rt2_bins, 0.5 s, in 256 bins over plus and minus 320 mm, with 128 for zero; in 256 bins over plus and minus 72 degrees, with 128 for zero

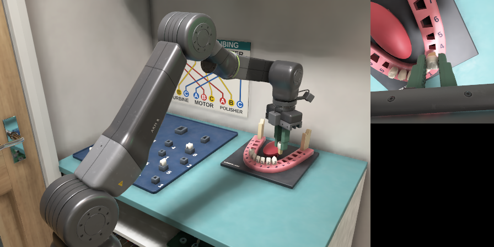R 687 -173 98, 0 0 -100, -47 -88 0, 18. Base. Camera -256 -512 595, 73 55 -40, 59 -81 -4

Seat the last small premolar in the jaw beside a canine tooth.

0 128 128 120 128 128 128 255 128 128 128
